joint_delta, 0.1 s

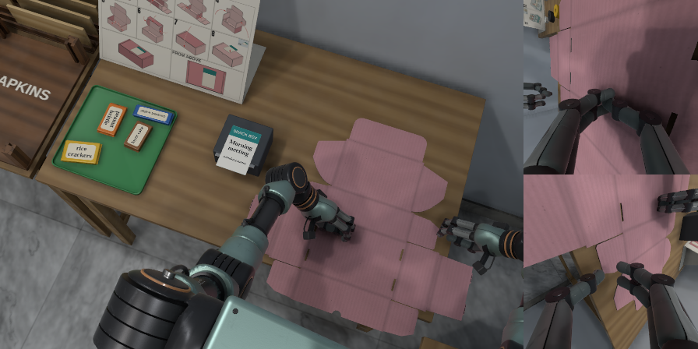R joints 26 9 42 50 -74 -104, 537 -177 47, 8 63 -77, 9 76 64, 16, tips 0 -17 145, 12 16 146, -12 16 146. L joints 15 -3 51 43 -74 -97, 448 48 12, -4 -69 -72, -15 72 -68, 0, tips 0 -3 140, 12 -2 144, -12 -6 144. Torso joints 866. Base. Camera 59 91 1279, 33 15 -93, 41 -91 0

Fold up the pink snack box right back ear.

R514499477499503494501t500500500i500500500m500500500 L524498439492526487500t500489493i500513494m500516494 T498 B500500500
